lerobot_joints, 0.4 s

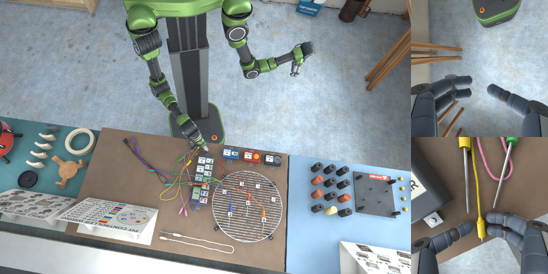R joints -21 -4 104 16 -67 153, 453 -51 850, -4 -4 -100, -70 -71 6, 21, tips 0 -19 128, 12 19 131, -12 19 130. L joints 86 15 100 -26 -111 -117, 98 664 955, 24 -18 -96, -91 30 -28, 23, tips 0 21 129, 12 -20 131, -12 -19 131. Torso joints 688. Base. Camera 1066 -131 2389, -40 8 -91, 21 98 0
{"right_j1.pos": -20.7, "right_j2.pos": -3.9, "right_j3.pos": 104.1, "right_j4.pos": 16.1, "right_j5.pos": -67.0, "right_j6.pos": 153.2, "right_grip.pos": 16, "right_thumb_x.pos": 0.0, "right_thumb_y.pos": -18.7, "right_thumb_z.pos": 127.8, "right_index_x.pos": 11.5, "right_index_y.pos": 19.1, "right_index_z.pos": 130.7, "right_middle_x.pos": -11.5, "right_middle_y.pos": 18.8, "right_middle_z.pos": 130.1, "left_j1.pos": 86.4, "left_j2.pos": 15.1, "left_j3.pos": 100.0, "left_j4.pos": -25.8, "left_j5.pos": -110.9, "left_j6.pos": -117.5, "left_grip.pos": 18, "left_thumb_x.pos": 0.0, "left_thumb_y.pos": 20.6, "left_thumb_z.pos": 129.3, "left_index_x.pos": 11.5, "left_index_y.pos": -19.7, "left_index_z.pos": 130.6, "left_middle_x.pos": -11.5, "left_middle_y.pos": -19.5, "left_middle_z.pos": 130.6, "t1.pos": 688.3, "forward.pos": 0.0, "left.pos": 0.0, "turn_left.pos": 0.0}

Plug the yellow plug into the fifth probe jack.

{"right_j1.pos": -20.6, "right_j2.pos": -4.0, "right_j3.pos": 103.2, "right_j4.pos": 16.1, "right_j5.pos": -66.7, "right_j6.pos": 153.0, "right_grip.pos": 8, "right_thumb_x.pos": 0.0, "right_thumb_y.pos": -14.2, "right_thumb_z.pos": 129.9, "right_index_x.pos": 11.5, "right_index_y.pos": 11.1, "right_index_z.pos": 130.8, "right_middle_x.pos": -11.5, "right_middle_y.pos": 12.5, "right_middle_z.pos": 131.2, "left_j1.pos": 86.4, "left_j2.pos": 15.2, "left_j3.pos": 100.1, "left_j4.pos": -25.9, "left_j5.pos": -111.1, "left_j6.pos": -117.5, "left_grip.pos": 18, "left_thumb_x.pos": 0.0, "left_thumb_y.pos": 21.4, "left_thumb_z.pos": 130.0, "left_index_x.pos": 11.5, "left_index_y.pos": -20.4, "left_index_z.pos": 130.6, "left_middle_x.pos": -11.5, "left_middle_y.pos": -20.1, "left_middle_z.pos": 130.8, "t1.pos": 687.9, "forward.pos": 0.0, "left.pos": 0.0, "turn_left.pos": 0.0}
